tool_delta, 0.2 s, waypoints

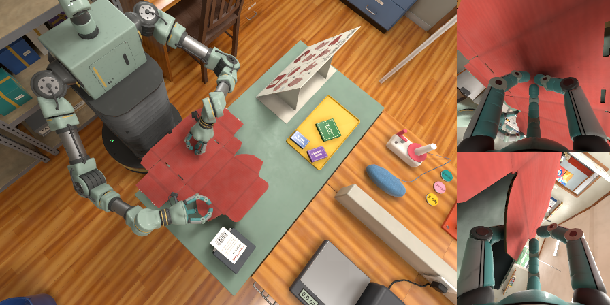R 24 985 87, 95 17 25, 17 -99 2, 25, tips 0 -30 144, 12 7 140, -14 8 141. L -40 1040 334, -28 88 -38, 53 47 70, 11, tips 0 10 144, 14 -8 147, -14 -8 147. Base. Camera 1919, 9 95 29, 100 -10 0

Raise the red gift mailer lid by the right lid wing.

R518513488498516471498t500503499i499500500m501500500 L501501505500501500507t500510504i500500500m500500500 B500500500
